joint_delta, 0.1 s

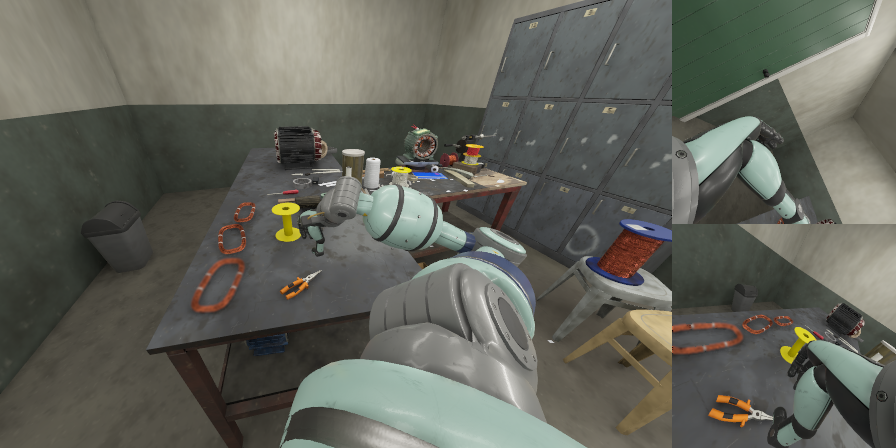R joints -46 62 61 140 -128 83 -124, 362 -484 145, 12 0 -99, 84 -53 10, 31, tips 16 15 107, 16 78 108, 6 44 74, -10 40 66. L joints 12 15 -13 145 22 -55 107, 470 65 293, 37 -91 17, -93 -36 10, 96, tips 15 12 123, 21 -106 124, 4 -106 125, -13 -107 122. Torso joints 292. Camera 86 -81 501, 38 -77 -51, -90 -44 1

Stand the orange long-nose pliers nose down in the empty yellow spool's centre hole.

R486564449509443546523501t500500500i500500500m500500500r500500500 L499500500500500501500500
